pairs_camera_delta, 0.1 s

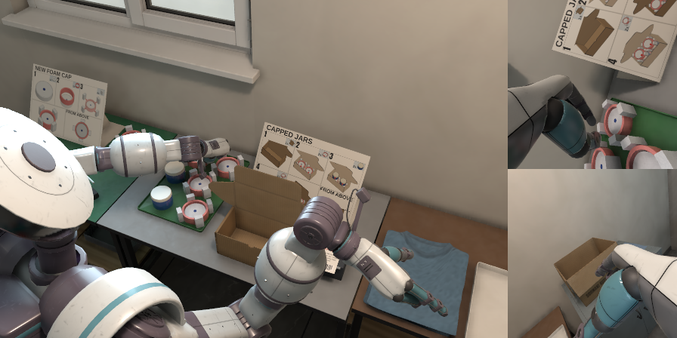R 346 231 982, 81 28 52, 23 66 -72, 83, tips 21 -14 152, 22 125 154, 8 54 93. L -150 -44 1863, -17 27 95, -84 47 -29, 3, tips 22 -41 151, 24 -74 153, 8 -54 92. Base. Camera 1376, -2 -73 -68

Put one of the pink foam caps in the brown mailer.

R: position x=+0 y=+0 z=+0 grip=+1 thumb thumb_x=+0 thumb_y=+0 thumb_z=+0 index index_x=+0 index_y=+4 index_z=-2 middle middle_x=+0 middle_y=+0 middle_z=+0 | L: position x=-12 y=+14 z=+26 rotation rx=+5.0 ry=-2.5 rz=+3.3 grip=+12 thumb thumb_x=-1 thumb_y=+7 thumb_z=+2 index index_x=-1 index_y=-8 index_z=+2 middle middle_x=+0 middle_y=+0 middle_z=+2 | base forward=+0 left=+0 turn_left=+0.0
